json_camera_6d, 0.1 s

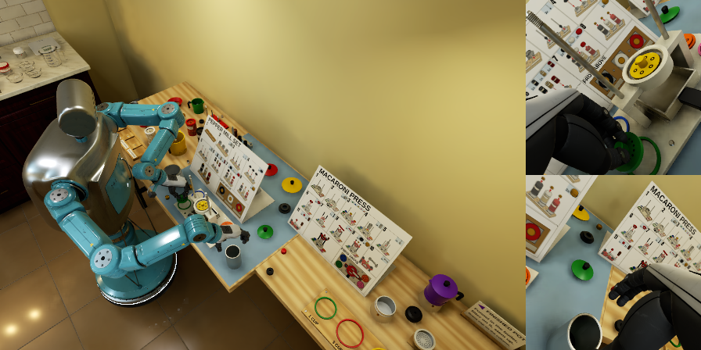R -113 250 1189, 0 67 75, 90 -32 28, 76, tips 15 1 125, 23 92 126, 6 92 125. L -354 91 1430, 0 66 75, -91 32 -28, 5, tips 15 -37 124, 23 -57 125, 6 -57 125. Base. Camera 1199, 0 -67 -75
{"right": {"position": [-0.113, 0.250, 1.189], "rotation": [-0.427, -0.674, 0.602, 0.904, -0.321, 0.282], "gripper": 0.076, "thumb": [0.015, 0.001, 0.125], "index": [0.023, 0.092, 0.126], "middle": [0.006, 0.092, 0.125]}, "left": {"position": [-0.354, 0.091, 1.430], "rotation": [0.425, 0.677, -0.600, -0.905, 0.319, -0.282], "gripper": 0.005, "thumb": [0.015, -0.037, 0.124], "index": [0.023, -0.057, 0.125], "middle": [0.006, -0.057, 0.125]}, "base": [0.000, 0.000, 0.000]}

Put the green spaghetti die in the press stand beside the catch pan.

{"right": {"position": [-0.113, 0.249, 1.189], "rotation": [-0.427, -0.674, 0.602, 0.904, -0.322, 0.281], "gripper": 0.076, "thumb": [0.015, 0.002, 0.125], "index": [0.023, 0.092, 0.126], "middle": [0.006, 0.092, 0.126]}, "left": {"position": [-0.354, 0.097, 1.436], "rotation": [0.425, 0.677, -0.601, -0.905, 0.320, -0.281], "gripper": 0.000, "thumb": [0.014, -0.048, 0.120], "index": [0.022, -0.052, 0.123], "middle": [0.006, -0.051, 0.123]}, "base": [0.000, 0.000, 0.000]}
